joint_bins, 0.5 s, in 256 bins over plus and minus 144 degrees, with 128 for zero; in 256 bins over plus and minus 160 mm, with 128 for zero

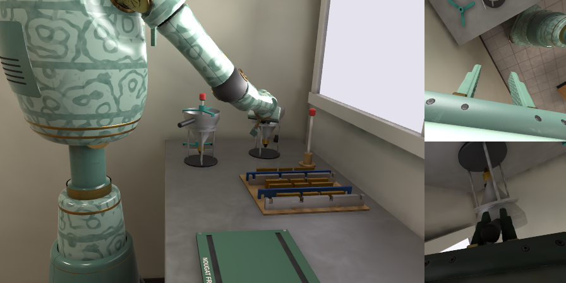R joints 39 19 -43 53 -111 20 -41, 653 -157 167, 76 45 -46, -48 87 6, 18. L joints 82 46 -66 118 146 -139 -136, 379 200 437, 0 0 -100, -98 -18 0, 50. Torso joints 555. Base. Camera -497 -927 473, 71 64 -28, 68 -74 3

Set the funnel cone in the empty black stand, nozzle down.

128 128 128 128 126 129 130 106 128 128 128 128 128 128 128 116 128 128 128 128
